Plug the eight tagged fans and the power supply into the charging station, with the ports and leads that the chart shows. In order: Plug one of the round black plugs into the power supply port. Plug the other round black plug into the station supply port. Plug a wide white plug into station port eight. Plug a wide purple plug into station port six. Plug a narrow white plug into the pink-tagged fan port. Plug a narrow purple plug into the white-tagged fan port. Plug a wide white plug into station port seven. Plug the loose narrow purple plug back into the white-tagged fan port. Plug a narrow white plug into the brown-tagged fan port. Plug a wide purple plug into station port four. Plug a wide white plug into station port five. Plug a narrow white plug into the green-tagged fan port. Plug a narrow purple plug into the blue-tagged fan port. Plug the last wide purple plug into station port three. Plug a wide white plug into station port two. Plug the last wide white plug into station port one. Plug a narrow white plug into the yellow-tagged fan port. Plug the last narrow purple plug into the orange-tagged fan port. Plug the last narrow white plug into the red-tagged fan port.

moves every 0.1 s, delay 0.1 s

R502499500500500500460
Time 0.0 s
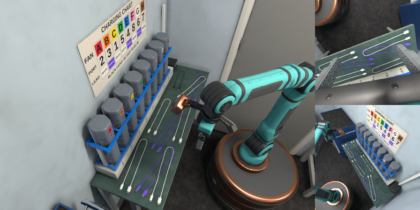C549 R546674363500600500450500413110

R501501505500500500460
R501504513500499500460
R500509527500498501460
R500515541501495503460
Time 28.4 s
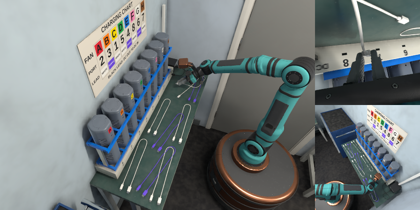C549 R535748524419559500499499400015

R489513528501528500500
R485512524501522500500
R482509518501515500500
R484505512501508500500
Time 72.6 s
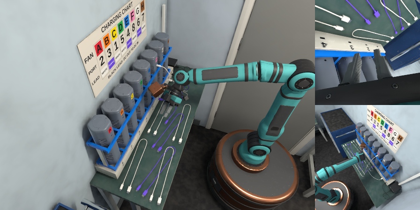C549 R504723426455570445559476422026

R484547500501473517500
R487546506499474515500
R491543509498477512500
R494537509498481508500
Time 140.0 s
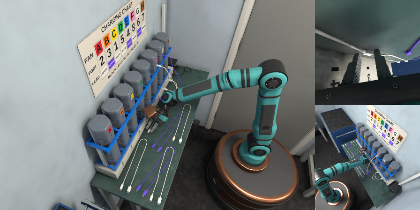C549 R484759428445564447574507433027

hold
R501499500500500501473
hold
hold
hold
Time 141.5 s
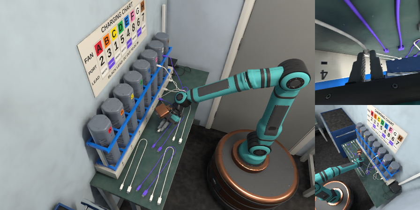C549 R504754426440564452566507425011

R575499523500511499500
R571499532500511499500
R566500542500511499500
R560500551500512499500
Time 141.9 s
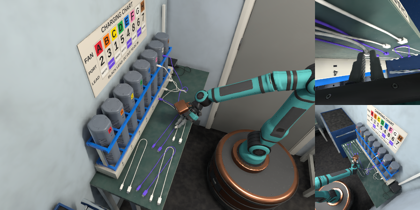C549 R534753435433563461554505416011

R553500559500512499500
R547500564500512499500
R542500568500511499500
R538500571501511499500
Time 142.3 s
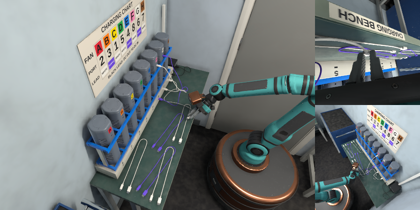C549 R553753455429563470542504409011

R535499574501512499500
R532499575500512499500
R529498577500512499500
R526498578500512499500
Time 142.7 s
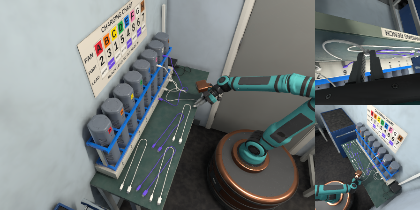C549 R564753478425563478531504405011

R523495579500512499500
R519492579500512499500
R512486580500512499500
R504478578500512500500
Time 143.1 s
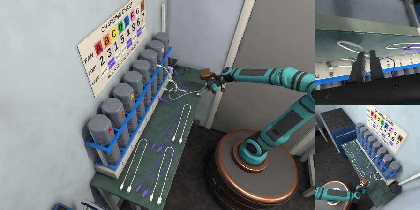C549 R573752505424563488517502401011

R495463568500513500500
R488447554500513500500
R483433535500513500500
R480426521501513500500
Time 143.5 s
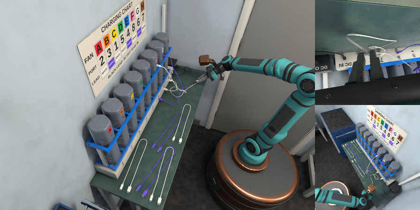C549 R572739531423564501500501400011

R477423508501513501500
R476422502501512501500
R472424498500512501500
R468426498500511501500
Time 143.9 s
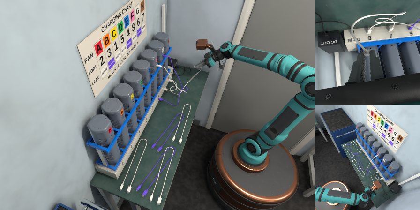C549 R564712535424564512485501401011

R460432497500511501500
R453439498500511501500
R444451499500511502500
R439463501500510502500
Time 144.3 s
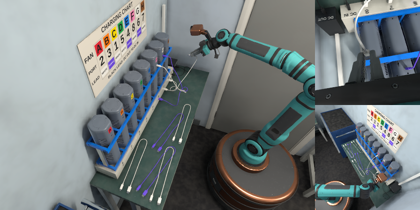C549 R551691534426564521473501404011

R442478505
R450489509500504501500
R464497510
R475500508
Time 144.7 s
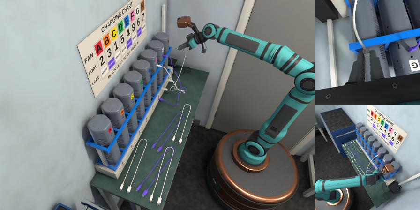C549 R529682536428564528463500407011

R487499504
hold
hold
hold
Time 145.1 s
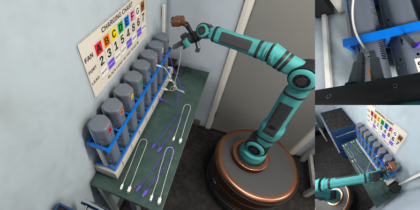C549 R524682538428563528463500407011

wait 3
R501499499
R501499498
hold
hold
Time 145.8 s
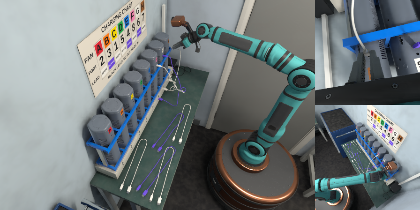C549 R524682538428563528463500407011

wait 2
R499499500
R496499501
R494499502
R494499502
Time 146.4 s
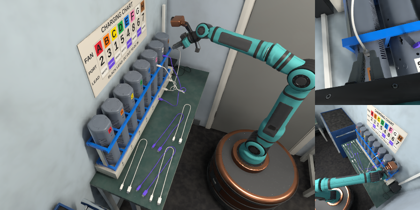C549 R523682538428563528463500407011

R495498502
R495499502
R494499502
R494499501
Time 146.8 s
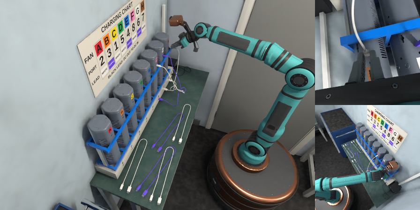C549 R520682539428563528463500407011

R494499501
R494499502
R493499502
R492499503
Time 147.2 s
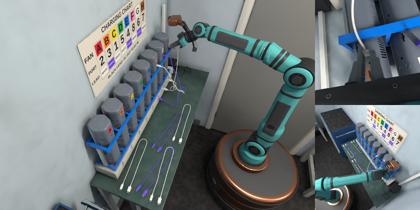C549 R519682540428564528463500407011

R491499503501500501500
R501499499500500500500
R501500499501500501500
hold
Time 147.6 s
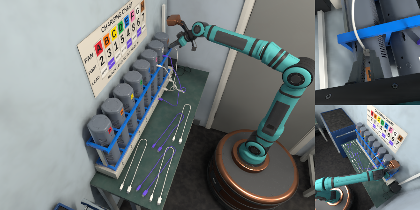C549 R518681540429564528463500407011

hold
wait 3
R502500499
R503500498
hold
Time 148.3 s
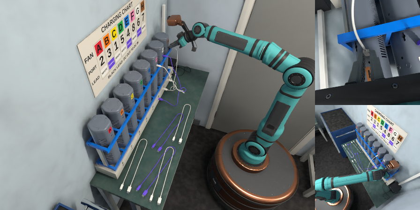C549 R519682540428563528463500407011

hold
R501499499500500500500
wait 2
R501499499500500500515
hold
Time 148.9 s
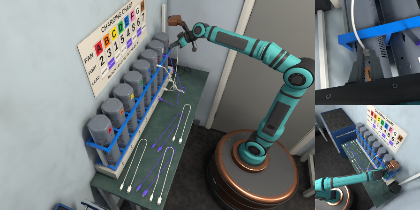C549 R519682540428563529463500407017

hold
hold
R502498499
R507493497
R514487493
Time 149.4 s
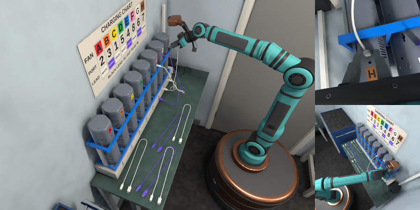C549 R519682540428563528463500407026

R525478486500499500500
R534472478500497500500
R539468464500493500500
R539468450500489500500
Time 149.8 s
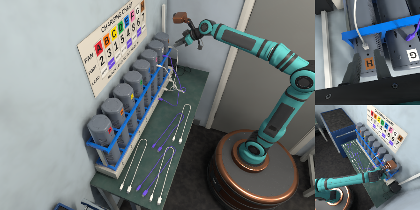C549 R528674535427563527465500406026

R533473437500486500500
R525479429500483501500
R512487424500482501500
R502494421500481501500
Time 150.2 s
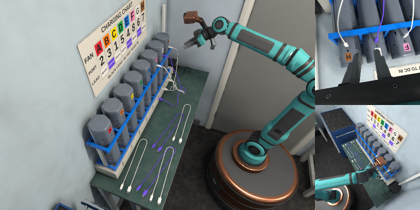C549 R539665513423562515482500402026

R492500420499481500500
R486504420499481500500
R482508421499482500500
R479512422499482501500
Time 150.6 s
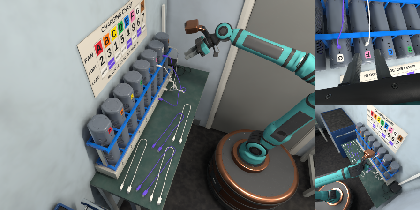C549 R535666482422562495506501400026

R478516424499482501500
R477520426499482501500
R477526428499482501500
R477531430499482501500
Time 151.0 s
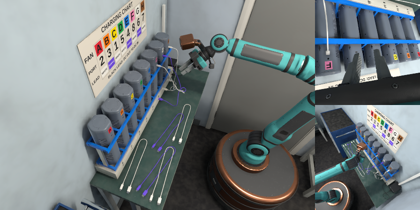C549 R527673456424561479527501404026

R477537432499481501500
R477541435499481500500
R477545439499482500500
R478548442498483500500
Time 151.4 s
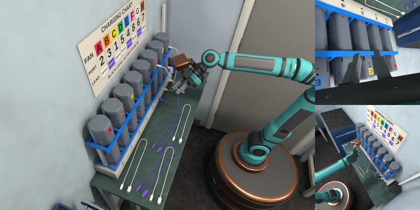C549 R518687433430561463548501412026

R479552444498483501500
R479555447499482501500
R481559452499482501500
R483562458499482500500
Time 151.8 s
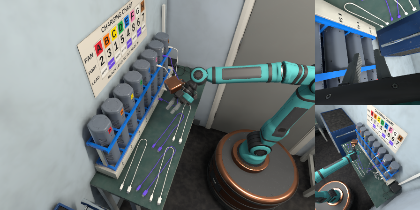C549 R512703416437560450563501422026

R487567467499482500500
R490571476499483500500
R493573482499486500500
R494570486499489500500
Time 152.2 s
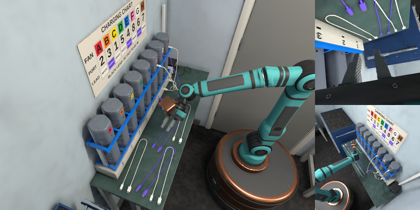C549 R506731404450559437579501439026

R494560488499493500500
R494548489
R496535491
R497523493500499500500
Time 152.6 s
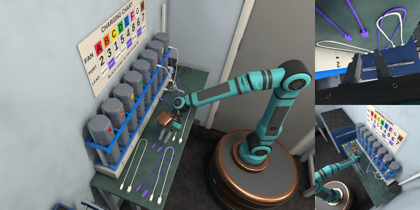C549 R504748400454559433583500444026

R499512497
hold
hold
hold
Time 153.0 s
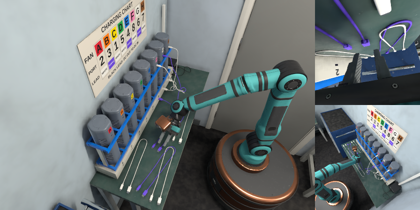C549 R503753399455559433583500444026

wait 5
R499504498
R497510495
R496515493
R496514493
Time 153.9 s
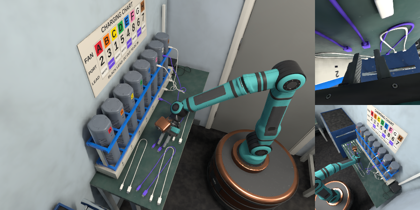C549 R503755398455559433583500444026

R497510495
R498506496
R499502498
hold
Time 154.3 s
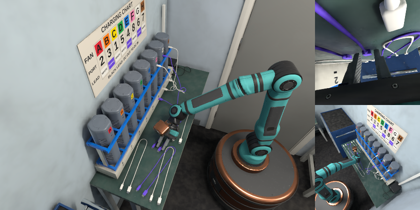C549 R501759396455559433583500444026

R501499500
R501499500500500500496
hold
R501498500500500500478
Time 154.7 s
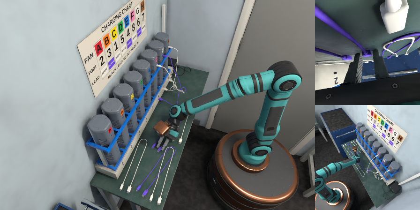C549 R501760396455559433583500444022

hold
hold
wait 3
R501490501500501500500
R500481501501503499500
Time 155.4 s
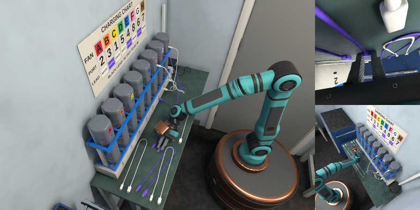C549 R501759396455559433583500444015

R498469504503509498500
R496463508505515497500
R494465514506522496500
R493470519506527495500
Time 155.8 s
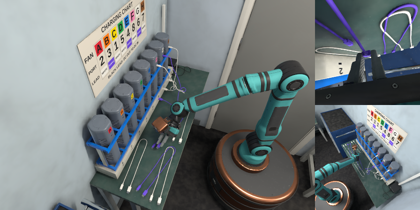C549 R500750398449563441576499435015

R492478522505531495500
R493484524504531495500
R494489526503530497500
R495493527502529498500
